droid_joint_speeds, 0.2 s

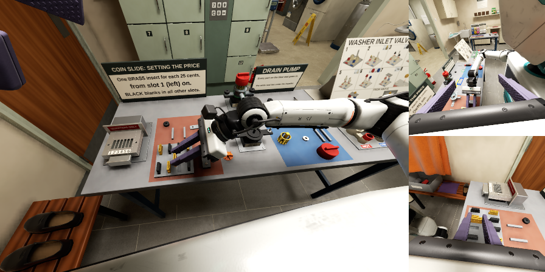R joints 73 49 -87 124 -94 38 -14, 376 24 73, 8 78 -63, 99 -11 0, 31. L joints 76 41 -13 123 -60 87 9, 294 72 426, 7 -89 -45, -100 -9 2, 128. Torso joints 369. Base. Head -13 52. Camera 143 -17 451, 61 -14 -78, -22 -98 0

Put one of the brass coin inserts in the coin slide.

[0.18, -0.53, 0.14, -0.49, 0.17, 0.18, 0.06, 1.00, 0.00, 0.00, 0.00, 0.00, 0.00, 0.00, 0.00, 0.00, 0.000, 0.000, 0.000, 0.00, 0.00, 0.00]
